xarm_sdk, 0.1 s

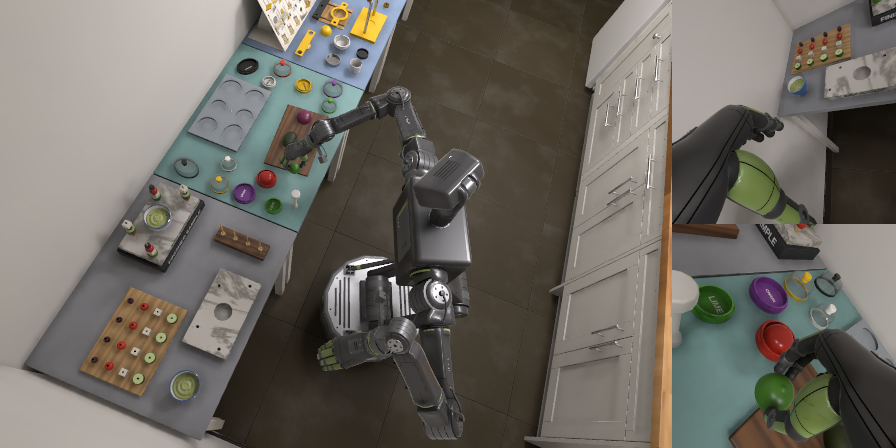R 444 -376 77, -1 1 -100, 99 17 -1, 37, tips 15 21 124, 24 73 125, 6 73 125, -10 41 57, -21 41 52. L 291 367 387, 0 -1 -100, -98 -19 0, 96, tips 15 12 123, 21 -106 124, 4 -106 125, -13 -107 122, -28 -104 102. Base. Camera 459 551 1593, -11 -41 -91, -99 -1 12
right.set_servo_cartesian([444.0, -376.0, 76.7, -179.5, -0.8, 99.7])
right.set_gripper_position(325)
right.move_thumb(15.0, 20.9, 124.2)
right.move_index(24.1, 72.5, 125.2)
right.move_middle(6.4, 72.6, 124.9)
right.move_ring(-9.6, 41.1, 57.5)
right.move_little(-21.4, 40.7, 52.3)
left.set_servo_cartesian([291.4, 367.3, 386.8, 179.9, -0.5, -78.8])
left.set_gripper_position(850)
left.move_thumb(15.0, 12.0, 123.1)
left.move_index(21.1, -105.7, 124.2)
left.move_middle(4.0, -106.2, 125.3)
left.move_ring(-12.6, -106.9, 121.5)
left.move_little(-28.2, -104.4, 102.2)
base.move(0.0, 0.0, 0.0)

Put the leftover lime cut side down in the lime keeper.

right.set_servo_cartesian([467.4, -328.5, 79.8, -179.6, -0.8, 99.7])
right.set_gripper_position(193)
right.move_thumb(15.9, 32.1, 122.2)
right.move_index(23.5, 66.5, 124.3)
right.move_middle(6.3, 67.7, 123.1)
right.move_ring(-10.5, 41.7, 56.1)
right.move_little(-21.3, 41.4, 50.9)
left.set_servo_cartesian([291.7, 367.3, 386.7, 179.9, -0.5, -78.8])
